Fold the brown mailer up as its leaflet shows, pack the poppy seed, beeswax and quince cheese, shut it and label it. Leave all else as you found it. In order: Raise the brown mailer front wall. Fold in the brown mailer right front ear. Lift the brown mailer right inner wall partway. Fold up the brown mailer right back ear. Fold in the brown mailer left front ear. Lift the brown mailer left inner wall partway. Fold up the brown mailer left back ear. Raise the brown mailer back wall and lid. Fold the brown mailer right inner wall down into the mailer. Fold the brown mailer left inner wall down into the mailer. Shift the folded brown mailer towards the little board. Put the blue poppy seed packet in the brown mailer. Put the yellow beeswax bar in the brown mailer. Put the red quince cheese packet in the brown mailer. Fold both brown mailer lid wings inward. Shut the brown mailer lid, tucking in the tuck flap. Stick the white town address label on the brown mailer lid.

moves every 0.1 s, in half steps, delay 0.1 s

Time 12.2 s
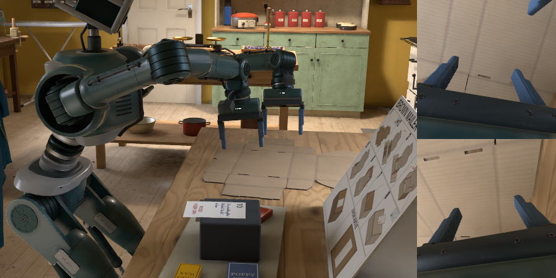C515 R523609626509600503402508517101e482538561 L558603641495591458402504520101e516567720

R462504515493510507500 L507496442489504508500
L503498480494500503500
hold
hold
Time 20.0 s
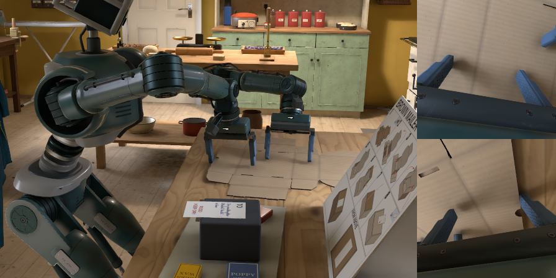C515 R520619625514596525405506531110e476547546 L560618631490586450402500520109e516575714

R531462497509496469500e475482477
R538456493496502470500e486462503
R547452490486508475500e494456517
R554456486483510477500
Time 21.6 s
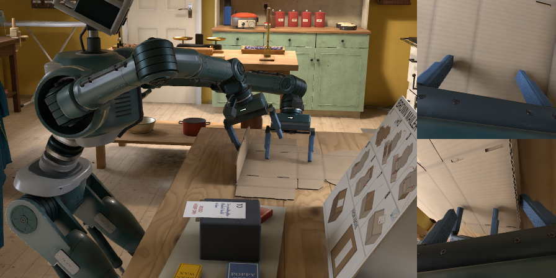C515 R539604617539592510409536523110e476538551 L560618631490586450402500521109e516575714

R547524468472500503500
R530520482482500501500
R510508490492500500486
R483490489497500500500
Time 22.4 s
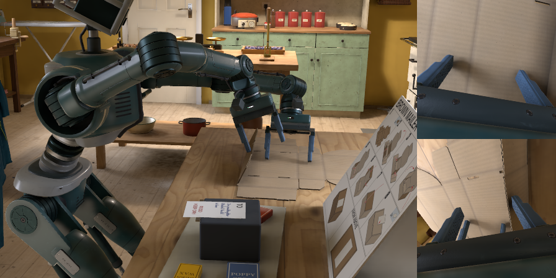C515 R539601608533594494407533517077e474533553 L560618631490586450402500521109e516575714

R443474472501500510483
R427492469501500507500
R412510469501500507486
R404520469500500508500
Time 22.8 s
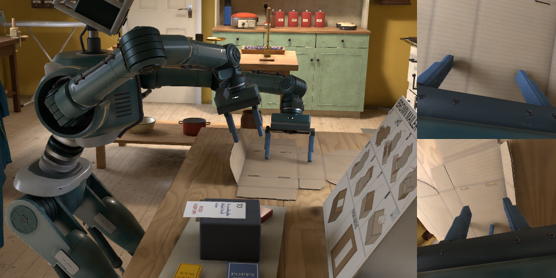C515 R524597603528596495406528517052e465532543 L560618631490586450402500521109e516575714

R404524469500500508487e448502450
R412536469e452508455
R432550472500500506500e466520463
R472574480e497530480
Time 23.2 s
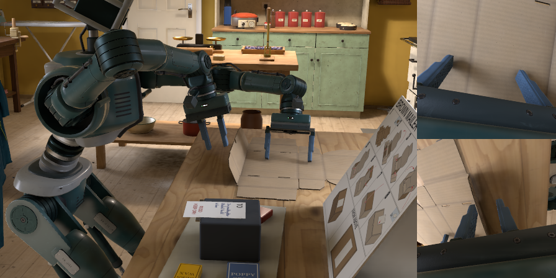C515 R505603596524597496405524517034e455534533 L560618631490586450402500521109e516575714

R509586489e525534497
R516560496e524522504
hold
R503502500
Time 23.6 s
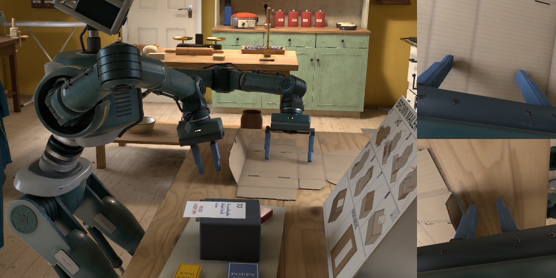C515 R504617594522597496404523517034e459539533 L560618631490586450402500521109e516575714

hold
R508500497500500500510
R542496489500498500500
R576492480500496497520
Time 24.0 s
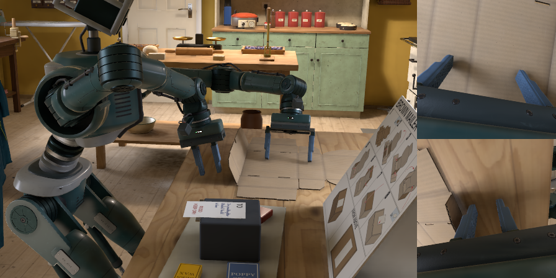C515 R505617594523597496404523517037e459539533 L560618631490586450402500521109e516575714

R579494492
R562496511501500499517
R545496534500500500500
R537496551e541486547
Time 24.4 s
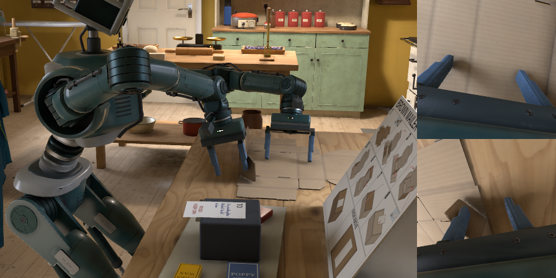C515 R520615594523597497404524515069e466540539 L560618631490586450402500521109e516575714

R527498561499500499495
R521498561501500499479
R517500554
R514500545500500500474
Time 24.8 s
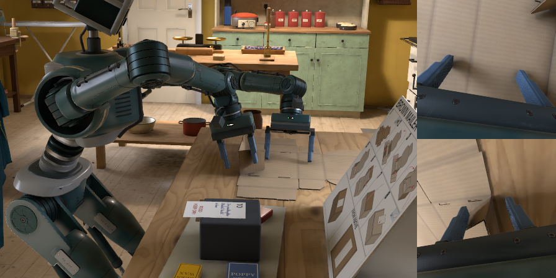C515 R525614604524597496404524515060e473539547 L560618631490586450402500521109e516575714

R507502535
R501502524500498500477
R497504517
R494504514501500499490
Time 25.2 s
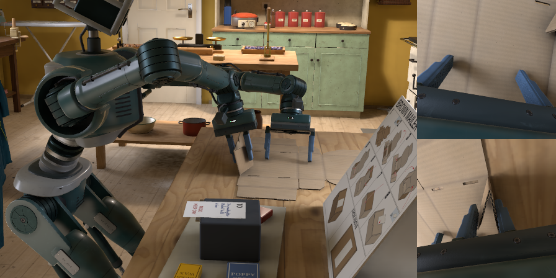C515 R526615613524597496404524515021e477538553 L560618631490586450402500521109e516575714

R493504510500500500490
R493504504
R497502503
R499500501501500501507
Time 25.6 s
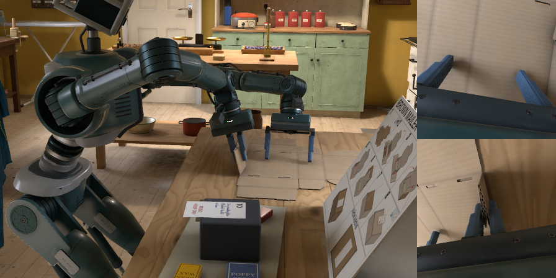C515 R525615614524597496404525515011e477538554 L560618631490586450402500521109e516575714

R499492501
R499478499500500500520
R497448492500498500500
R497426486500490503516
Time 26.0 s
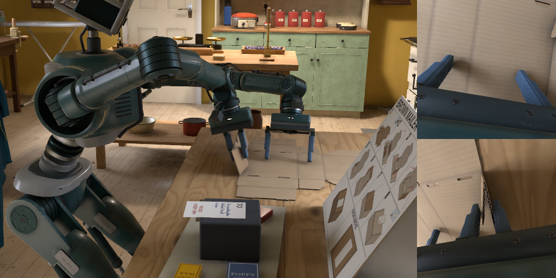C515 R524611614524597496404525515031e475536553 L560618631490586450402500521109e516575714

R507432473499468504500e470482473
R516452462496444504507
R523474455494430506500
R527490456496424507505
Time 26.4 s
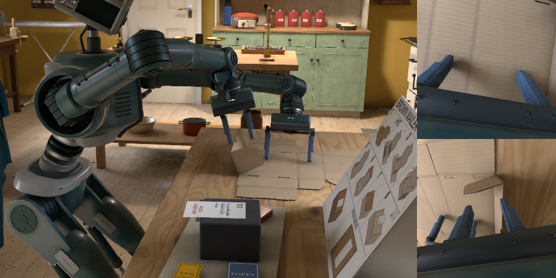C515 R526598608523597501404523486048e470536545 L560618631490586450402500521109e516575714

R528498458496422507500
R527498456493422507505
R527498456493422507500
R526500455494422506506e507520496
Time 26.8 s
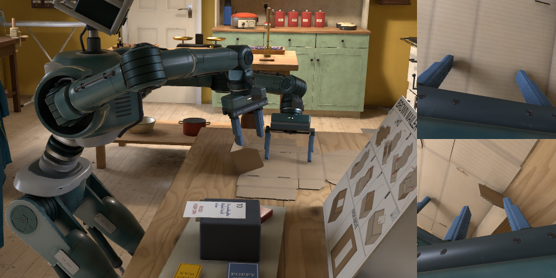C515 R531597598514599508426516435058e470543541 L560618631490586450402500521109e516575714

R526502449494422506500e506516497
R526510443494426506508e508518500
R523530435494440506500
R516550425493458504508
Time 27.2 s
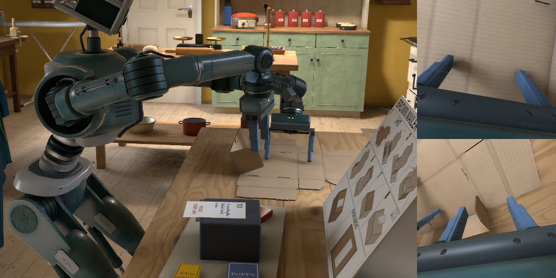C515 R536597589505599511466512407073e471546541 L560618631490586450402500521109e516575714

R509564421494480503500
R504566431496494501500
R503542458
R501516484
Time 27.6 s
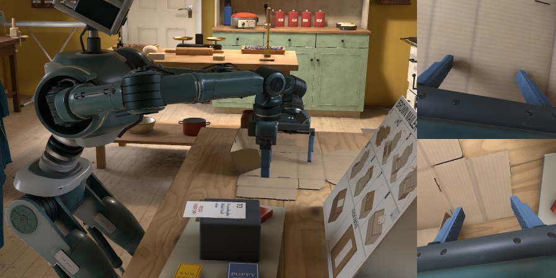C515 R538609573501600508485508402081e470553536 L560618631490586450402500521109e516575714

hold
hold
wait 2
R497532500500488503500
R493560499500476506500
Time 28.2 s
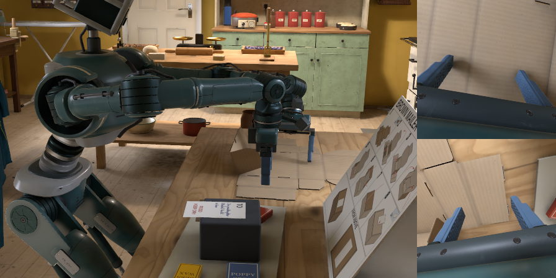C515 R538611571501600507485507401081e469554535 L560618631490586450402500521109e516575714

R494558497501482504500
R499536501501492501500
R503518511500498500500
R504508518
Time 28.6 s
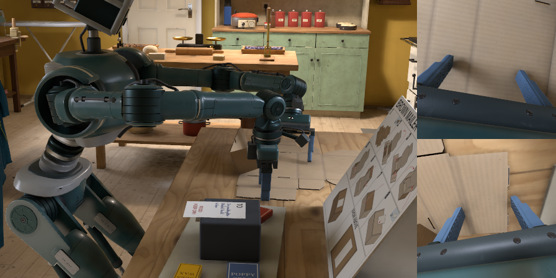C515 R536621571498600508496508400081e470558535 L560618631490586450402500521109e516575714

R504504518501498499500
R501500510501496493500
R503494508503496475500e468488473
R503488508503498455500e444490455
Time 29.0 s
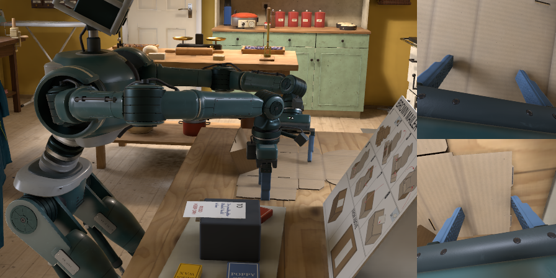C515 R536621572500600506497506400082e470558535 L560618631490586450402500521109e516575714

R504482510503502446500
R507476513506508452500
R510460518516520470500
R513444524525526489500
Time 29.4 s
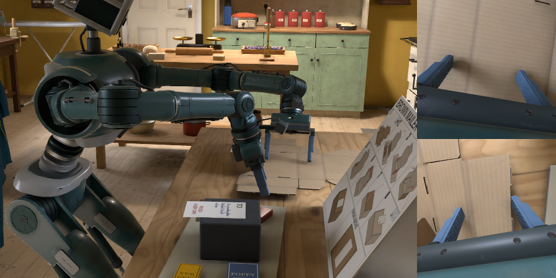C515 R537618573534594506497507400082e458557526 L560618631489586450402500521109e516575714

R513434533528516500500
R510426541525504503500
R508422557523498503500
R511426568520496506500e527472524
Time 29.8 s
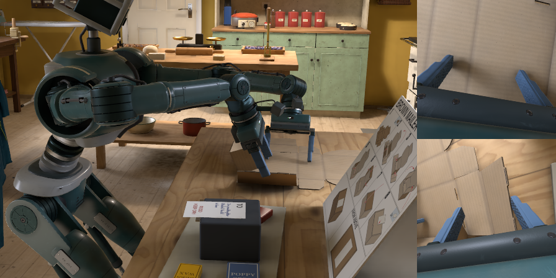C515 R539602579539590518485526405081e457553527 L560618631489586450402500521109e516575714

R513438578516496507500e538468535
R515450583510496507500e547472544
R515466586506496508500e549476550
R520480576504496510500e549480552
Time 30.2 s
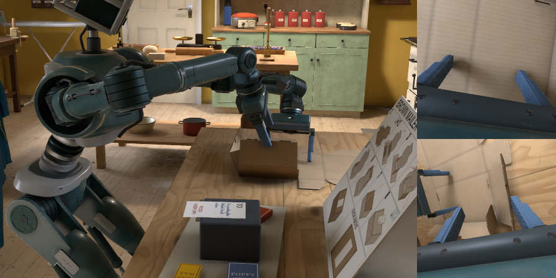C515 R541590594535590526485533407081e464548533 L560618631489586450402500521109e516575714

R544500524500498511500
R569516468494496514500
R582524438493496516500
R581526437491496514500
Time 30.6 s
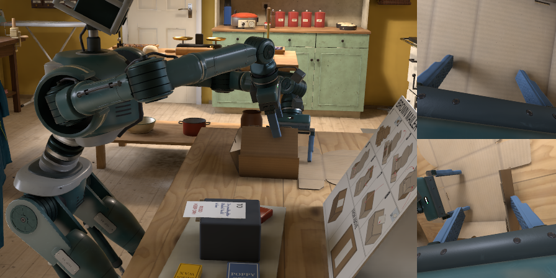C515 R550589599526593526485531406081e474547543 L560618631489586450402500521109e516575714

R569546445486496514500
R555570456480498514500
R534592472475498511500
R516596484475500508500
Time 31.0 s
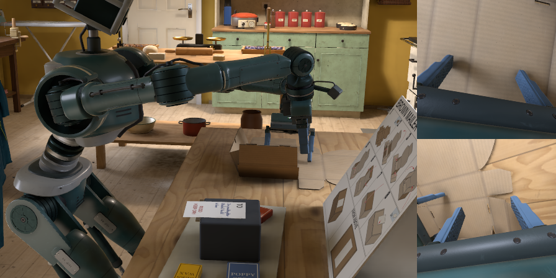C515 R564598588514597518485520403081e485552558 L560618631489586450402500521109e516575714

R507562493483500506500
R503524497
hold
hold
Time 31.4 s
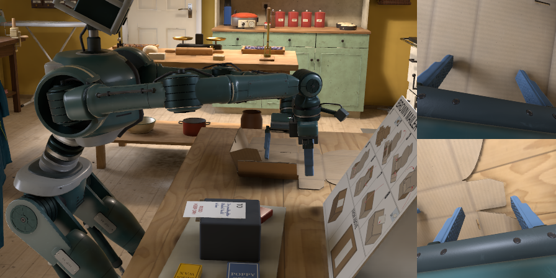C515 R566611586509599506485507401081e489557563 L560618631489586450402500521109e516575714

hold
hold
hold
R501504499
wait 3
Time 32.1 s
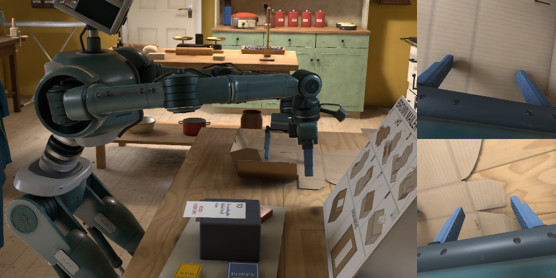C515 R566611586510599506485507401081e489557563 L560618631489586450402500521109e516575714

R504534501
R503562503
R503560503
R503536503
